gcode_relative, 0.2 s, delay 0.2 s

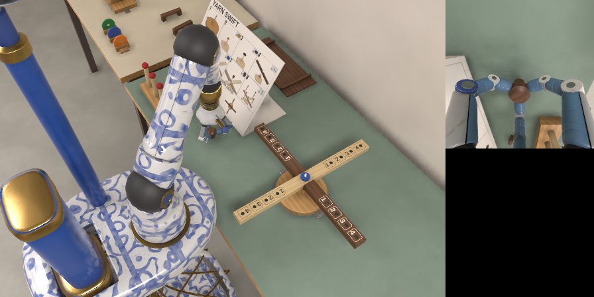R 361 250 27, -1 0 -100, -86 51 1, 29, tips 0 -23 132, 19 11 132, -20 11 132. Base. Camera -27 -501 1103, 29 51 -81, 85 -52 -2

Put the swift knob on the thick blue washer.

G91 G1 X14.1 Y-37.7 Z20.2 A0.0 B-0.2 C1.3 S14.3
